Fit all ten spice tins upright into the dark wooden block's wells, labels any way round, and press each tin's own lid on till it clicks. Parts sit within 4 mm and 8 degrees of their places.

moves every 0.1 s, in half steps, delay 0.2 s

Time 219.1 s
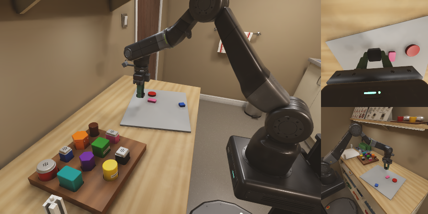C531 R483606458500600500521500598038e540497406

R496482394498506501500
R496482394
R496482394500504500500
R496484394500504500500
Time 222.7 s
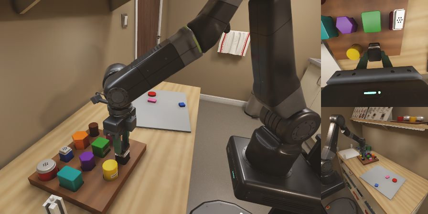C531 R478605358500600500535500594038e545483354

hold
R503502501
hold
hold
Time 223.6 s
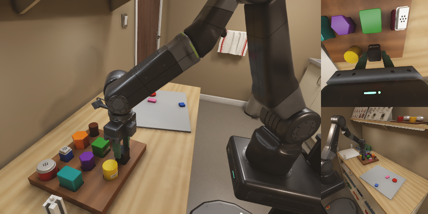C531 R478609358500600500536500593049e543484353

R504482501
R502476499
R502478499
R501484502
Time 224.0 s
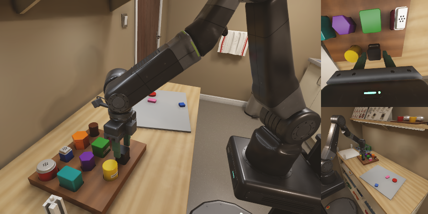C531 R478606358500600500536500593049e544483353

R503492501
hold
R502498499500500500464
hold
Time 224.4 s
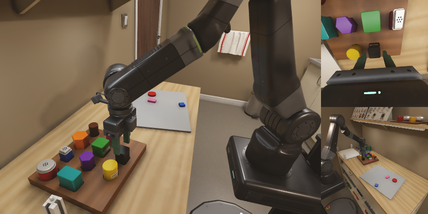C531 R478604358500600500536500593049e545482354

hold
R503500501
hold
hold
hold
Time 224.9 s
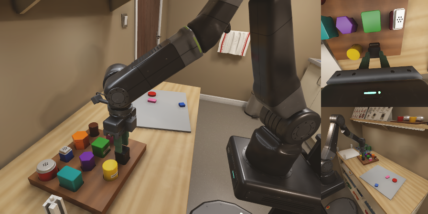C531 R478604358500600500536500593018e545482354

R503506501
R503514501
R502518499
R502518499
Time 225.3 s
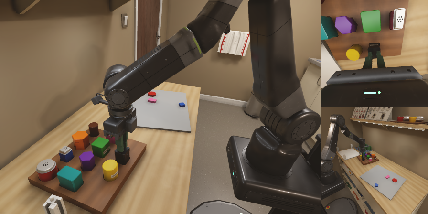C531 R478605358500600500536500593013e545482354

R502526499
R500532500
hold
hold
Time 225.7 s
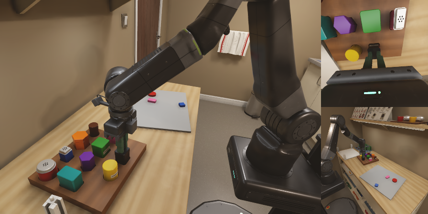C531 R478606358500600500535500593013e544483353

R502510499
R501490504
R504468518500498500500
R510450537
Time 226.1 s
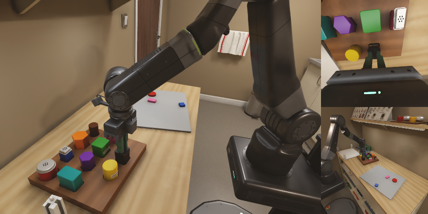C531 R478606358500600500536500593013e544483353

R516460568
R520478594500498500533
R521492605
R521502605500498500500
